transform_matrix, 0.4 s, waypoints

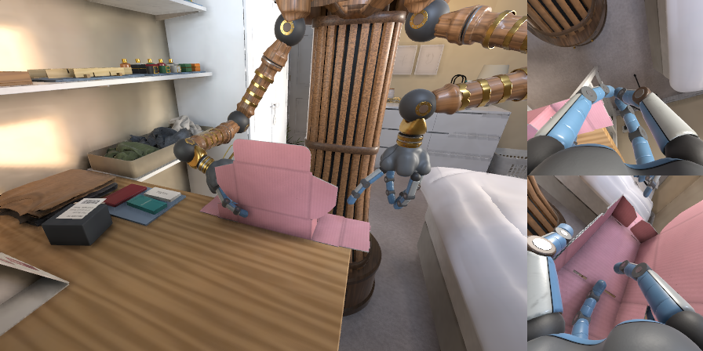R 550 -208 819, -5 86 -51, 100 0 -9, 169, tips 0 -104 179, 10 0 179, 6 85 181, -40 1 175. L 453 222 848, -3 2 -100, -45 89 4, 128, tips 0 9 179, 13 -1 181, 0 -139 161, -13 -1 181. Base. Camera 1193 98 1235, -84 -35 -42, -38 92 -1
right matrix: 0.075 0.996 -0.049 0.550 0.515 0.003 0.857 -0.208 0.854 -0.090 -0.513 0.819; gripper: 0.169; thumb: 0.000 -0.104 0.179; index: 0.010 0.000 0.179; middle: 0.006 0.085 0.181; ring: -0.040 0.001 0.175
left matrix: -0.894 -0.448 -0.032 0.453 -0.448 0.893 0.024 0.222 0.018 0.036 -0.999 0.848; gripper: 0.128; thumb: 0.000 0.009 0.179; index: 0.013 -0.001 0.181; middle: 0.000 -0.139 0.161; ring: -0.013 -0.001 0.181
base: 0.000 0.000 0.000

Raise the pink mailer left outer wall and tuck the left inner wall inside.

right matrix: 0.076 0.996 -0.054 0.549 0.501 0.008 0.866 -0.207 0.862 -0.093 -0.498 0.815; gripper: 0.154; thumb: 0.000 -0.102 0.179; middle: 0.007 0.077 0.181; ring: -0.056 0.003 0.178
left matrix: -0.934 -0.354 0.058 0.425 -0.358 0.922 -0.147 0.285 -0.002 -0.158 -0.987 0.797; gripper: 0.129; index: 0.010 0.000 0.179; middle: 0.000 -0.140 0.160; ring: -0.010 0.000 0.179
base: 0.000 0.000 0.001
